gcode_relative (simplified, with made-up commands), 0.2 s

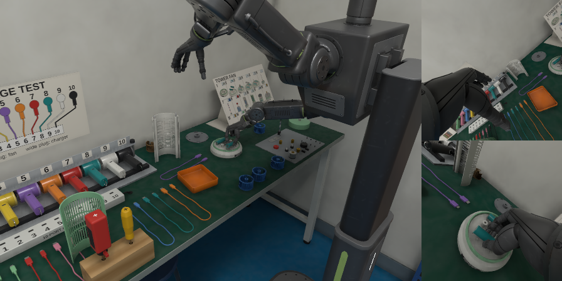R 548 -102 852, -2 18 -98, 98 19 1, 11, tips 13 25 104, 20 49 105, 5 49 105, -9 36 47, -18 35 43. L 413 255 1286, 0 0 -100, -100 0 0, 81, tips 13 10 103, 18 -89 104, 3 -90 105, -11 -90 102, -24 -88 86. Base. Camera -315 904 1582, 62 -62 -48, -70 -71 2

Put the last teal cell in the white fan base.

T1 G91 G1 X-0.1 Y-0.4 Z-4.0 A0.0 B0.0 C0.0 S0.5
